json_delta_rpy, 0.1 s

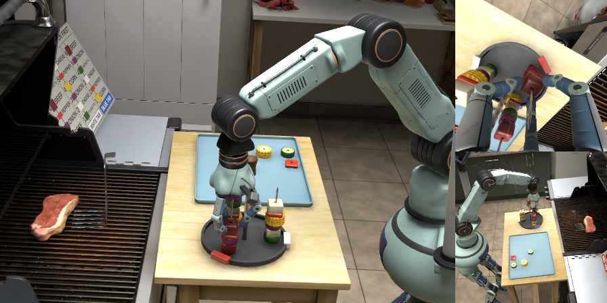R 378 386 1035, -1 -4 -100, 96 29 -3, 39, tips 0 -25 146, 26 15 146, -24 14 146. Base. Camera 18 1499 1832, 28 -83 -47, -94 -35 6

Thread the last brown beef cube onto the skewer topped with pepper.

{"arm": {"grip": 0.35}}
